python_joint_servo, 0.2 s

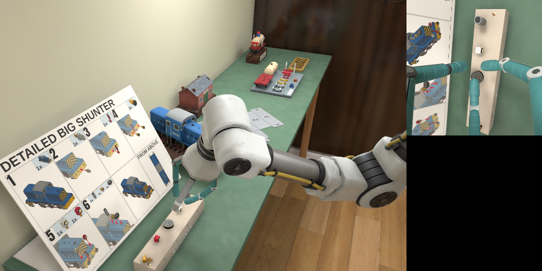R joints 23 4 -41 104 -4 -104 -117, 586 -58 104, 43 -12 -90, -81 39 -44, 22, tips 0 -17 199, 15 9 200, -15 9 199. Torso joints 457. Base. Camera 241 507 676, 39 -77 -51, -89 -45 1
arm.servo_j([0.403, 0.063, -0.712, 1.818, -0.076, -1.817, -2.044])
arm.gripper.move(0.022)
arm.move_thumb(0.000, -0.017, 0.199)
arm.move_index(0.015, 0.009, 0.200)
arm.move_middle(-0.015, 0.009, 0.199)
torso.move(0.457)
base.move(0.000, 0.000, 0.000)

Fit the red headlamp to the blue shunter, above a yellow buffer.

arm.servo_j([0.548, -0.081, -0.626, 1.626, 0.089, -1.941, -2.042])
arm.gripper.move(0.023)
arm.move_thumb(0.000, -0.018, 0.200)
arm.move_middle(-0.015, 0.008, 0.199)
